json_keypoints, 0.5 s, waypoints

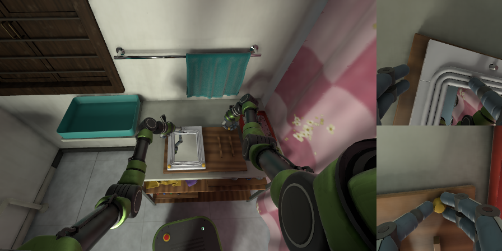R 633 -394 810, -1 -7 -100, -16 -98 7, 10, tips 0 -16 145, 12 10 147, -12 11 147. L 649 -24 829, 31 -20 -93, -2 -98 20, 80, tips 0 50 146, 12 -48 146, -12 -48 147. Base. Head -11 54. Camera 102 -15 1663, 57 -12 -81, -20 -98 0
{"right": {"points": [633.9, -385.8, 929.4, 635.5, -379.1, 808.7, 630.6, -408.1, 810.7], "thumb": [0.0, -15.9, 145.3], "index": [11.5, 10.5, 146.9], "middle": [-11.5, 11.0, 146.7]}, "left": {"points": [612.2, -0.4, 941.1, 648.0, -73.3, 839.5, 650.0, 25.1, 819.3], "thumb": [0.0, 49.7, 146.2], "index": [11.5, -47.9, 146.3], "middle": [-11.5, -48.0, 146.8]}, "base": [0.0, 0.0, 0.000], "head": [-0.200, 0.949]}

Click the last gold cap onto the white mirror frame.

{"right": {"points": [635.2, -384.5, 970.7, 635.7, -382.7, 850.3, 632.4, -402.4, 851.7], "thumb": [0.0, 1.1, 138.3], "index": [11.5, -0.5, 141.9], "middle": [-11.5, 0.0, 141.1]}, "left": {"points": [611.9, -3.7, 933.4, 647.0, -71.6, 828.9, 648.5, 23.9, 812.4], "thumb": [0.0, 45.7, 146.2], "index": [11.5, -48.3, 146.2], "middle": [-11.5, -48.3, 146.8]}, "base": [0.0, -0.1, 0.000]}
